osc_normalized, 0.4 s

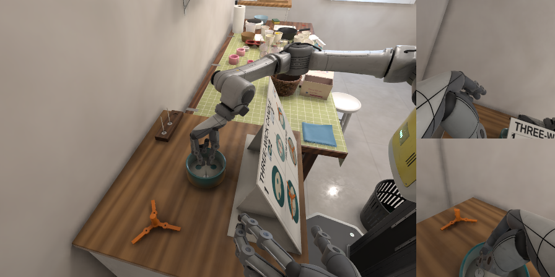R 634 205 89, -23 43 -87, 87 49 0, 0, tips 17 42 134, 18 59 135, 7 47 78, -11 43 70. L 403 416 278, 49 -76 -44, -87 -45 -19, 104, tips 9 10 133, 25 -112 135, 6 -113 135, -11 -113 131. Base. Camera 445 586 599, 31 -65 -70, -91 -42 -1

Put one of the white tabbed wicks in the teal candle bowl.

[0.002, 0.006, -0.015, 0.000, 0.000, 0.000, 1.00, 0.000, 0.000, 0.000, 0.000, 0.000, 0.000, 0.000, 0.000, 0.000, 0.000, 0.000, 0.000, 0.000, 0.000, 0.000, 0.000, 0.000, 0.000, -1.00, 0.000, 0.000, 0.000, 0.000, 0.000, 0.000, 0.000, 0.000, 0.000, 0.000, 0.000, 0.000, 0.000, 0.000, 0.000]
